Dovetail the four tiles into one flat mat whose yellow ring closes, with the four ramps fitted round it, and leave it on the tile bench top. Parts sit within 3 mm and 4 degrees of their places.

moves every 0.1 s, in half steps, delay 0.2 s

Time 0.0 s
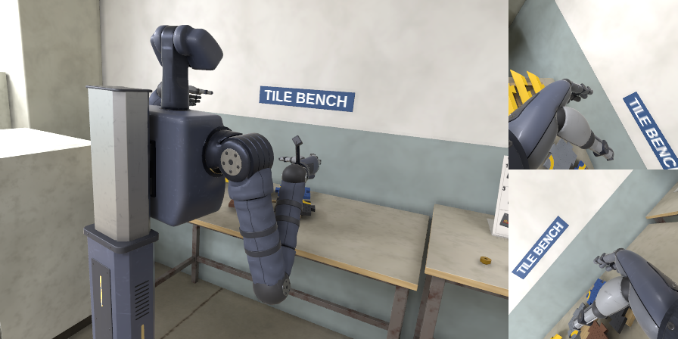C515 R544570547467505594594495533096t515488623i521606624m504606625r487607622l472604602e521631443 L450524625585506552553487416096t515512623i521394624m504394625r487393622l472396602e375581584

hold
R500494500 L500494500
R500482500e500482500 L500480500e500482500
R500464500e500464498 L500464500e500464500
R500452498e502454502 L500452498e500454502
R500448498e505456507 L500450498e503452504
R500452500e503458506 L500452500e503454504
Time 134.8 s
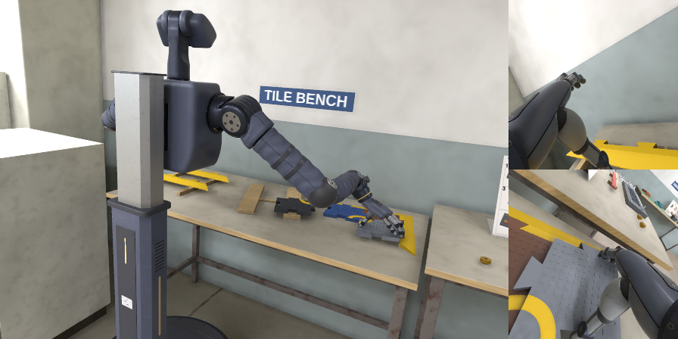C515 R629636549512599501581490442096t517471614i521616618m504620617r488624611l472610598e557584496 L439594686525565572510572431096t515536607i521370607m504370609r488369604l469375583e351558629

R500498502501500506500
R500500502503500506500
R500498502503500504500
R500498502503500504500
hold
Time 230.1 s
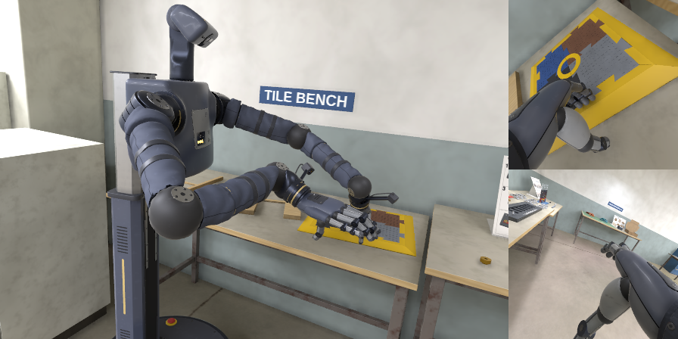C515 R561594436548587490562458434096t515464606i522630607m504630608r488631604l469625583e471567394 L605633530502600493459494409070t515496624i521411625m504411624r487410622l473412609e547555570

Le489536510
Le485548510
Le483550509
Le481550505
Le478550503
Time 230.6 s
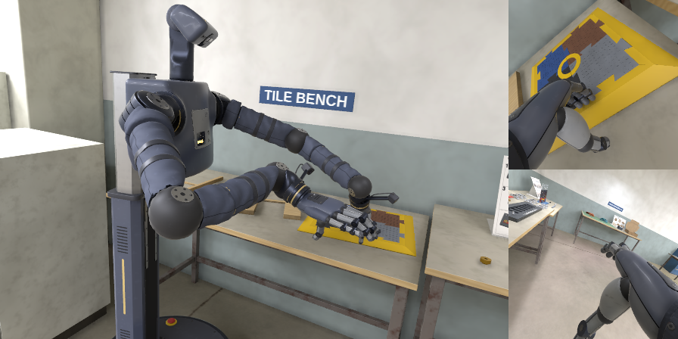C515 R561594436548587490562458434096t515464606i522630607m504630608r488631604l469625583e471567394 L605633530502600493460494409070t515496624i521411625m504411625r487410622l473411609e546560570

Le478548499
Le477546495
Le476546491
Lm501498502e474546490
Le474544486
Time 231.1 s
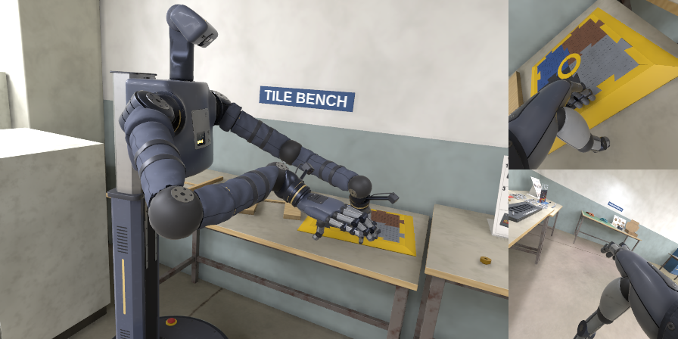C515 R561594436548587490562458434096t515464606i522630607m504630608r488631604l469625583e471567394 L605632530502600493460494409070t515496624i521411625m504411625r487410622l473411609e541571570

Le473540482
Ll500497499e473538480
L500514500e472536478
Le472532478
hold
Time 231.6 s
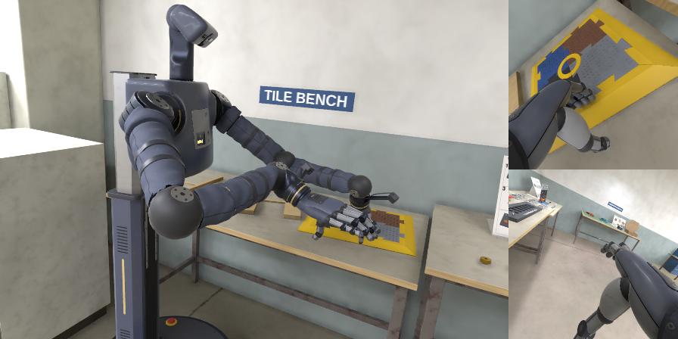C515 R561594436549587490562458434096t515464606i522630607m504630608r488631604l469625583e471567394 L605632530502600493460494409070t515496624i521411625m504411626r487410622l473411609e535581565

hold
Lm500498501
hold
hold
L498488502t500506500i500494500m501490500r500493500l499494498
L497460507496502499500t500514499i500487500m501480499r500486500l500492497
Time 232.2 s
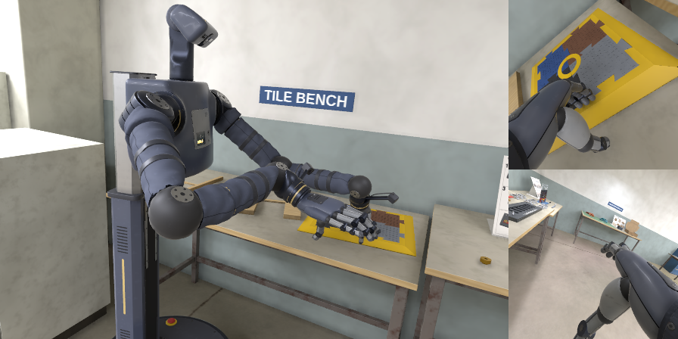C515 R561594436548587490562458434096t515464606i522630607m504630608r488631604l469625583e471567395 L605632530502600493460495409070t515496624i521411625m504411626r487410622l473409609e532585562

L494440513496502484500t500521495i500479495m500477495r501482497l500486493
L484436517494500473500t500520493i500476489m500478490r501480493l499479486
L480442517495498464500t500522489i500473483m500478485r500477487l497475479
L481448519494498462500t499519487i500483487r500479485
L483452519494498462500t497513489i500490492m500491492
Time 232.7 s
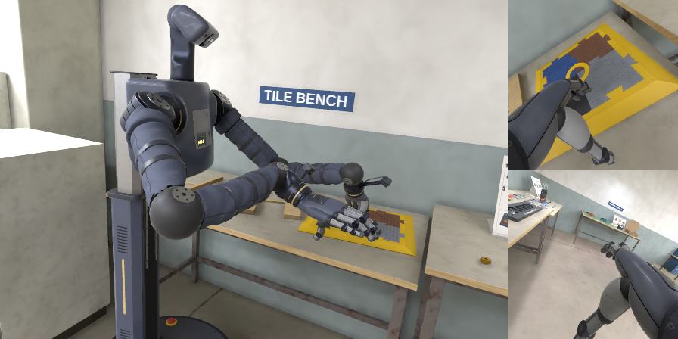C515 R562594436548587490562458434096t515464606i522630607m504630608r488631604l469625583e471567394 L603620532516598489458497409096t515519619i521385618m504382619r488387617l472390598e530587569

L483452519494498462500t500506493
L483452519494498460500t501502497l499497497
L483454519496498460500
L483458519497498464500
L484462517495500468500
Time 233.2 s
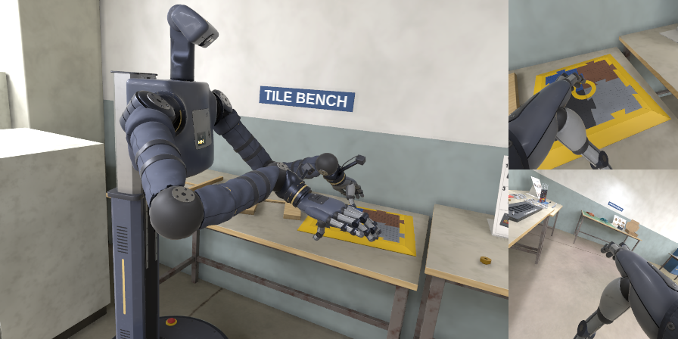C515 R562594436548587490562458434096t515464606i522630607m504630608r488631604l469625583e471567394 L600607537549586485461506408096t515536606i521370607m504370608r488370604l470376584e523594582

L490470512496500476500
L493480509498500484500
L497490505498500490500
hold
hold
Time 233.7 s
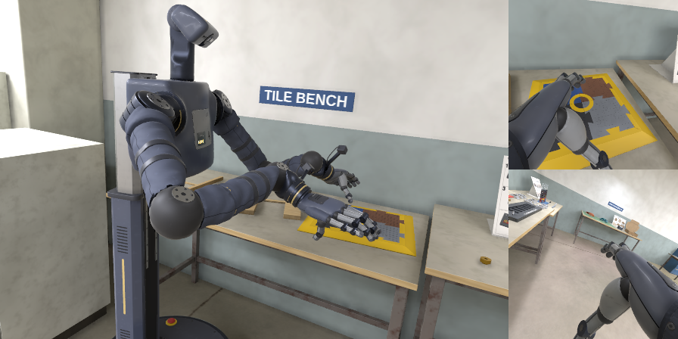C515 R562594436548587490562458434096t515464606i522630607m504630608r488631604l469625583e471567394 L598598541567572482463512408096t515536606i521370607m504370608r488370604l469375583e518596590

hold
hold
hold
hold
hold
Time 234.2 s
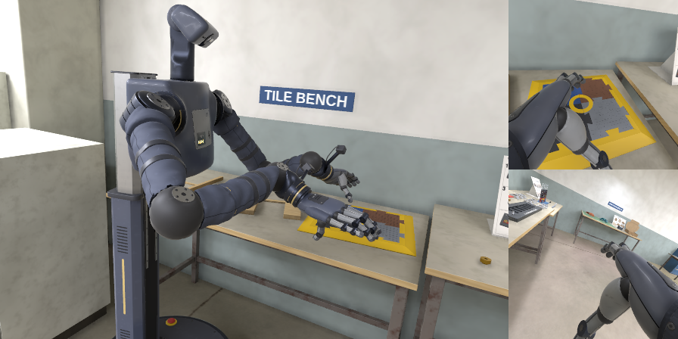C515 R562594436548587490562458434096t515464606i522630607m504630608r488631604l469625583e471567394 L598598541568571482463512408096t515536606i521370607m504370608r488370604l469375583e518596591

hold
hold
hold
hold
hold
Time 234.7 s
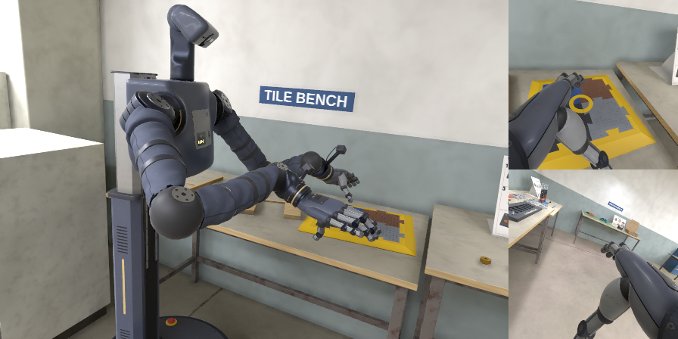C515 R562594436548587490562458434096t515464606i522630607m504630608r488631604l469625583e471567394 L598598541568571482463512408096t515536606i521370607m504370608r488370604l469375583e518596591

done
